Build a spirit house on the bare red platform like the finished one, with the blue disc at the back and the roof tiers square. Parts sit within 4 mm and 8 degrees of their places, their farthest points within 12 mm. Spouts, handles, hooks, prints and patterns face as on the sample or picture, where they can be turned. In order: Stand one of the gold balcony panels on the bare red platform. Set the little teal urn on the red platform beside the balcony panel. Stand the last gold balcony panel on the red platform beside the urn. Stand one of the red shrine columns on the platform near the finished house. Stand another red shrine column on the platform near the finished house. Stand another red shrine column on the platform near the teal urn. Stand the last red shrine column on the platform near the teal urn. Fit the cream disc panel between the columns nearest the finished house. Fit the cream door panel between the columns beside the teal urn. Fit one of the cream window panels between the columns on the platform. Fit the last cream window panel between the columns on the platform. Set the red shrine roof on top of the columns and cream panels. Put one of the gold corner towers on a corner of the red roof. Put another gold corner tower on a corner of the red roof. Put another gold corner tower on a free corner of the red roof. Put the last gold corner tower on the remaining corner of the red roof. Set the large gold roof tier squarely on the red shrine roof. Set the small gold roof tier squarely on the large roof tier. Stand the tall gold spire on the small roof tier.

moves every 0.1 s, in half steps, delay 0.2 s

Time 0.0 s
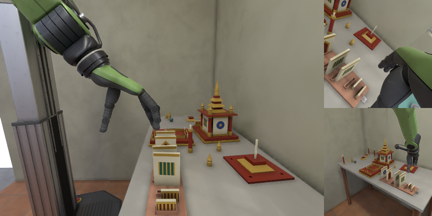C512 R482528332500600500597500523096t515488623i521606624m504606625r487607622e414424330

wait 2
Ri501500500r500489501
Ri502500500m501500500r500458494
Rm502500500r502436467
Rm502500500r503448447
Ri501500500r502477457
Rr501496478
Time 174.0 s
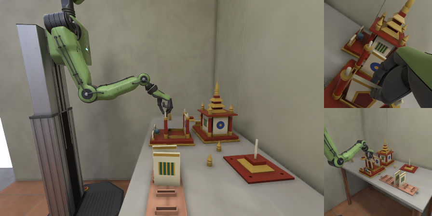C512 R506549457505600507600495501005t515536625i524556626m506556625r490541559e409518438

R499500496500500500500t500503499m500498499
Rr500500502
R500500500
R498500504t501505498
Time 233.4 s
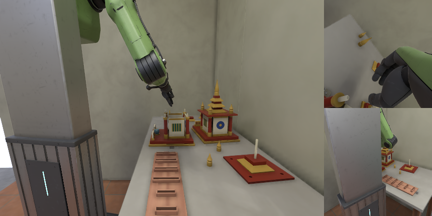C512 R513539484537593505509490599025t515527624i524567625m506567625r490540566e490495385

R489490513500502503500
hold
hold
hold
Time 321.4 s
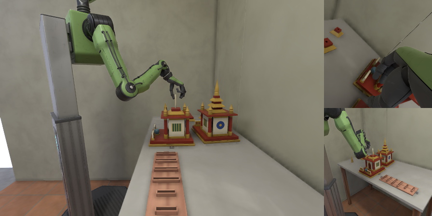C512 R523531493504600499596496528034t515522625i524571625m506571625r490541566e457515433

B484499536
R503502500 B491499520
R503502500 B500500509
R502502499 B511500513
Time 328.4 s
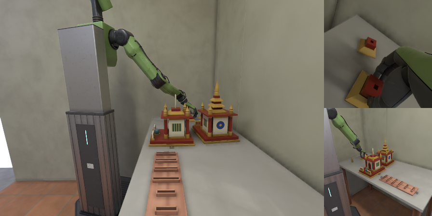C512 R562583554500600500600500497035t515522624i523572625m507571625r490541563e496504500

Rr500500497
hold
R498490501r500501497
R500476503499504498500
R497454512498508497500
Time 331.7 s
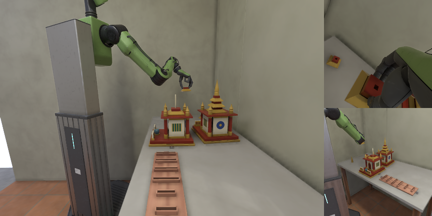C512 R550518519501599486600497491035t515522624i524571625m506571626r490543556e494498465

B452504423
R498498501500500500500 B453504426
B457504432
B462504440
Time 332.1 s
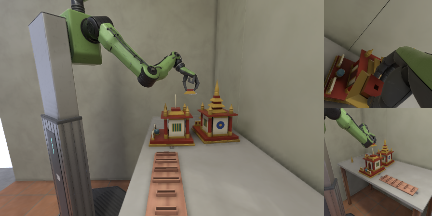C512 R545518470499599486596497471035t515522624i524571625m506571626r490543556e477498424

B467503451
R501500504 B474502464
B482502475
B490502486
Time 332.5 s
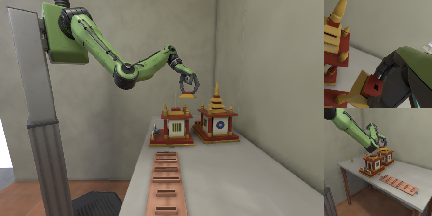C512 R531518427496599487589497454035t515522624i524571625m506571626r490543556e460498398

R503502505
hold
R502500503
hold
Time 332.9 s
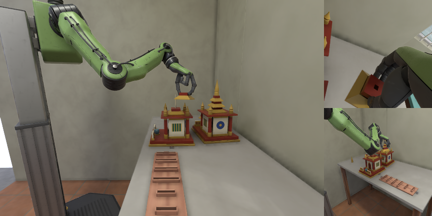C512 R529518422496599487588497452035t515522624i524571625m506571626r490543556e457498395

hold
hold
hold
hold
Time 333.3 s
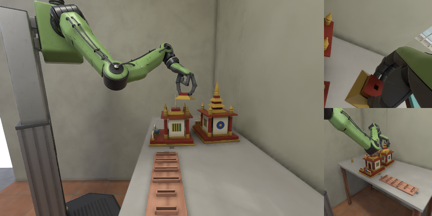C512 R529518422496599487587497452035t515522624i524571625m506571626r490543556e457498395

R497492520503494500500 B500500500
R494482539506488501500
R488472563506480501500
R484464580508472501500t501517496i499492499m500490496
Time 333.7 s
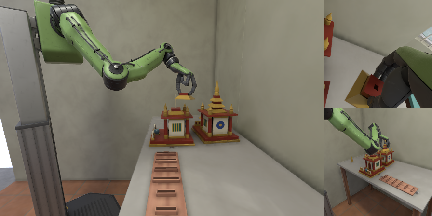C512 R529517425496599488589498454035t515522624i524571625m506571626r490543556e457498397

R479460591510468500500
R478460592509466499500
R477468585508466497500
R479482574508468497500
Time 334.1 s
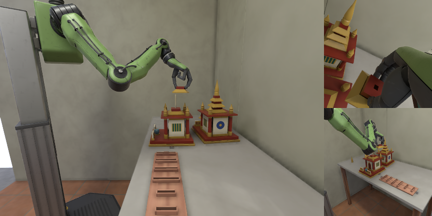C512 R525508445498600494597501477035t515521624i523571625m506571625r490543556e458501409

R484506553506476498500
R491528531504486499500
R496536515502492499500
R499530506502496499500
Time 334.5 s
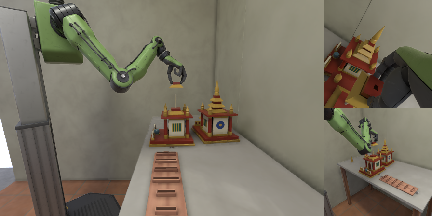C512 R521509456500600498600500495035t515521624i523571625m506571625r490543556e455504416

R498518501
hold
hold
hold
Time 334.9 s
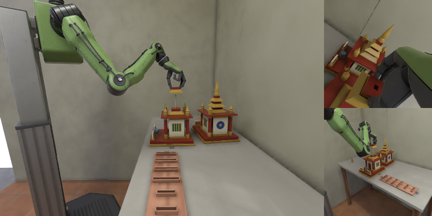C512 R521513457501600498600499497035t515521624i523571625m506571625r490543556e452506415

R500502500503504500500
R502506499506508501500
R500508497506510501500
R499506498506508501500
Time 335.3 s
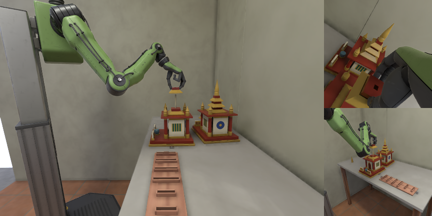C512 R521514457501600500600499494035t515521624i523571625m506571625r490543556e452506415

R500506500
R500508500
R500508500
R500506500
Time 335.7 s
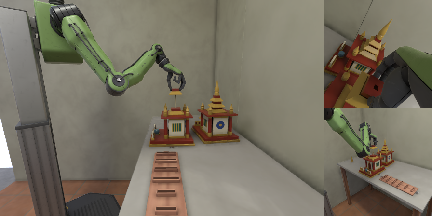C512 R521516457500600503600500490035t515521624i523571625m506571625r490543556e452507414

R498504501
hold
hold
Rt502518496
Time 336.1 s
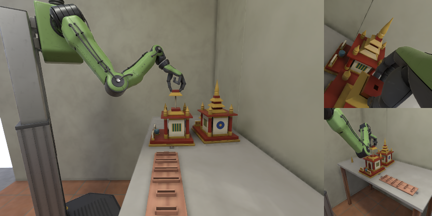C512 R521517457500600503600500490035t515521624i523571625m506571625r490543556e451507414

R500502500
R500516500500498500500
R499532498500496500500
R499540498500496500500
R499542498500496500500
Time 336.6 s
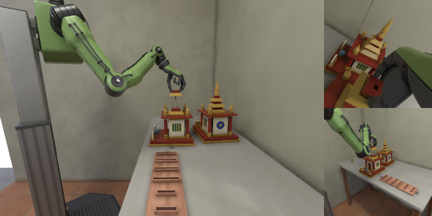C512 R521519457500600503600500491035t515521624i523571625m506571625r490543556e449508413

R500542500500496500500
R500542500500496500500
R500538500500496500500
R500530500
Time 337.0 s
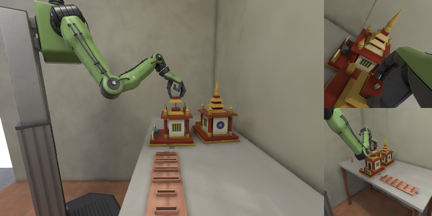C512 R521528457500600503600500494035t516521624i523571625m506571625r490543556e445510411

R498522501502498499500
R498518501
R500510500
hold
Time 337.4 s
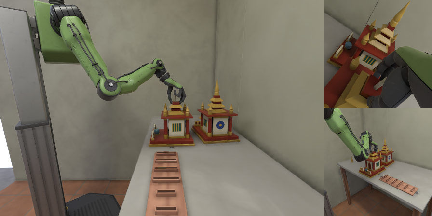C512 R521535457500600503600500497035t516521624i523571625m506571625r490543556e443511410

hold
Rt500509498i500496499m500496499
R500500500t500501500i500500501m500499500
Rt500499500i500502500m500501500
Rt500498500i500503500m500503500
Rt500497500i500504500m500504500
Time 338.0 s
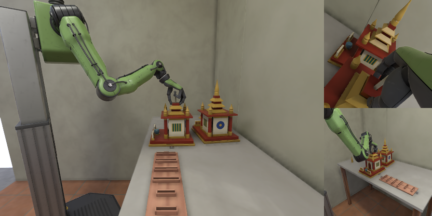C512 R521535457500600503600500497038t515519624i524572626m507572625r490543556e443511410

R500498500t500492500i500508500m500509500r500499502
R500482500t500494500r500499505
R500466500499502498500r500497506
R504464495497504500500r500498506
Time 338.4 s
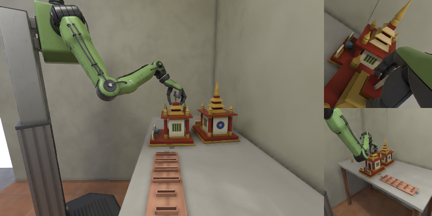C512 R521534457500600503600500496052t515513624i524580626m507580625r490542558e443511410

R507472493497504502500r500499505
R505486494497502502500
Rr500501502
hold
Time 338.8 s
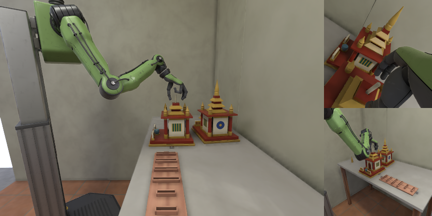C512 R522528455500600501600500494054t515512624i524581626m507581625r490540565e447509411

Rr500500501
B501500501
B509500508
B524500520
R505502506 B539501531
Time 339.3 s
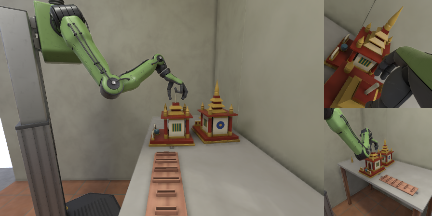C512 R522528456500600501600500495054t515512624i524581626m507581625r490540566e448509412

B549502539
B552502541
B548501537
B538501529
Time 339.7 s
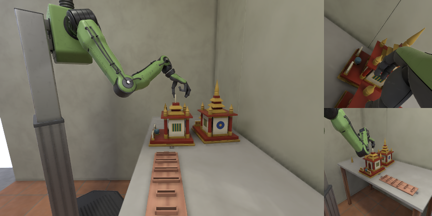C512 R536528489500600501600500507054t515512624i524581626m507581625r490540566e466509435

B523500519
B509500508
R494496492 B509500506
B521500511
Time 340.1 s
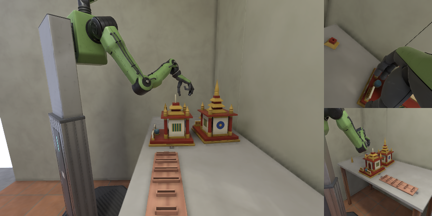C512 R542528507499600500599501513054t515512624i524581626m507581625r490540566e476509448

B536500517
R510508515 B547501522
B556501526
B560501527
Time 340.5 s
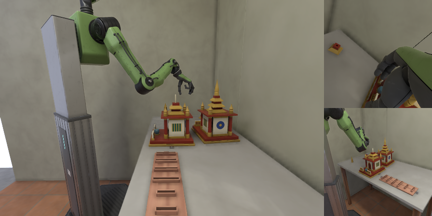C512 R547527519500600501599500516054t515512624i524581626m507581625r490540566e486509463

R496498498 B561501528
R497498500 B559502528
B554501525
B546501520
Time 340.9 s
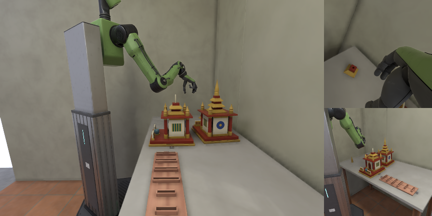C512 R559528553500600501597500525054t515512624i524581626m507581625r490540566e503509491

B536501516
B523500511
B510500503
R497496492
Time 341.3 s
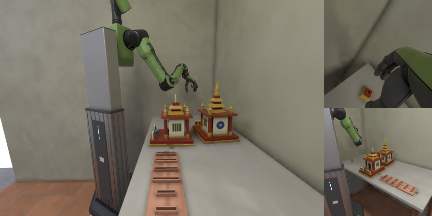C512 R566528578499600500595501531054t515512624i524581626m507581625r490540566e512509510

R497496492
hold
hold
hold
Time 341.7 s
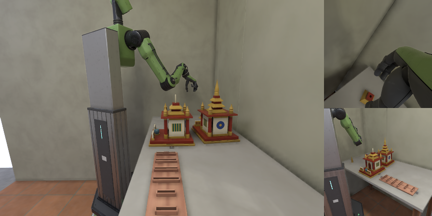C512 R566528578500600501595500531054t515512624i524581626m507581625r490540566e512509510

hold
hold
R512514499t500504500i500497500m500497500
R527532500500502500500t500505500i500495500m500495500
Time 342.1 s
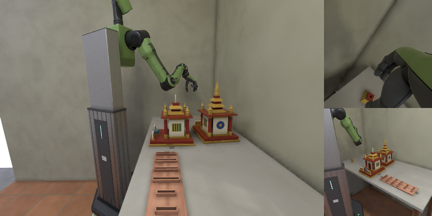C512 R567528579500600501595500531054t515512624i524581626m507581625r490540566e512509510

R542552500500504500500
R551568495500504500500t500503500i500498500m500499500
R555580488499504498500t500508499i500496499m500497499r500500498
R556584479499504498500t500502500i500498500m500499500r499500500
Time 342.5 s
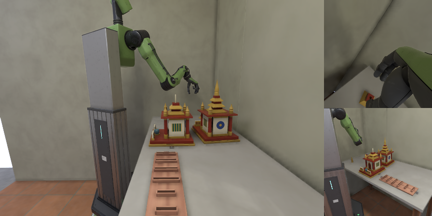C512 R575539578500600500596500528045t516517624i523576626m507577625r490540566e513509510

R553586472500506497500t500506499i500496499m500496499r500500499
R548586468t499497500i500502500m500500501r500500501
R540584464499504498500i500502500
R532576465
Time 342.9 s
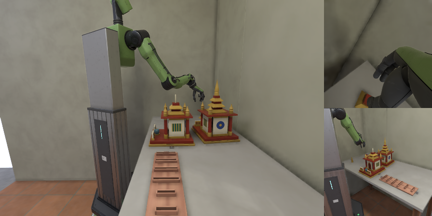C512 R585555574500600500597500525037t516522624i523573625m506574624r490540565e515508509

R520560473
R510542483502498499500
R504522492
hold
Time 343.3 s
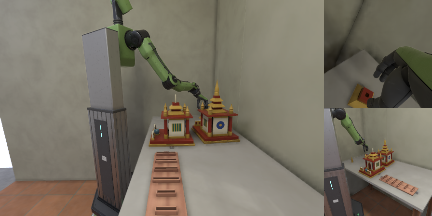C512 R591571568500600499597500524043t515518624i524576625m507575625r490540566e516507510

hold
hold
hold
R502516499500498500500
R502532499
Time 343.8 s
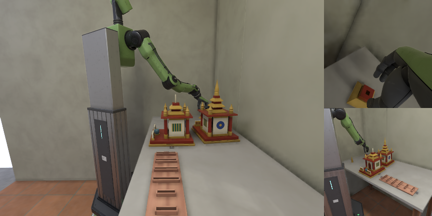C512 R591573567501600500597499525043t515518624i524576625m507575625r490540566e516507510

R501536502501496502500
R501530502
R500526500500498500500
R499522498500498500500
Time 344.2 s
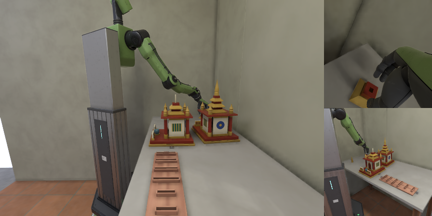C512 R592579567500600500596500527043t515518624i524576625m507575625r490540566e516506513

R500512500
hold
hold
hold
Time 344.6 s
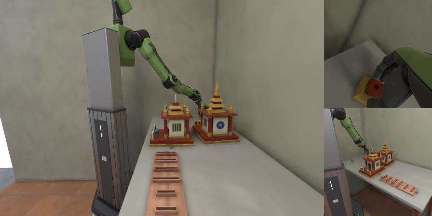C512 R592583567500600500596500528043t515518624i524576625m507575625r490540566e517506515

Rt500504500i500496500m500495500
hold
Rt500504500i500496500m500495500
Rt500503500i500496500m500495500
Rt500503500i500496500m500495500
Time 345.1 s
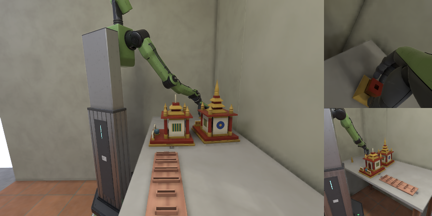C512 R592583567500600500596500528035t515522624i523572625m506571625r490540566e517506515

Rt500503500i500496500m500495500
Rt500503500i500496500m500494500
Rt500503500i500496500m500494500
Rt500499500i500496500m500500499
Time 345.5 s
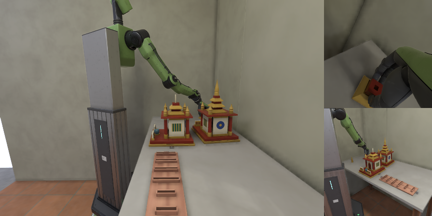C512 R592583567500600500596500528027t515524624i523567625m507565626r490540566e517506515

Ri500495500m500501499
Rt500501500i501500500m500498499
Rt501509499i500498499m500494499r500500499
Rt501516497i499496499m499491498r500500497
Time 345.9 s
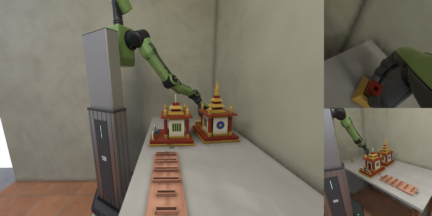C512 R592583567500600500596500528027t515523624i524564626m507564625r490540566e517506515

Rt502519495i498493498m499490497
Rt501518495r500500497
Rt501518495i499491497m500489496r500500497
hold
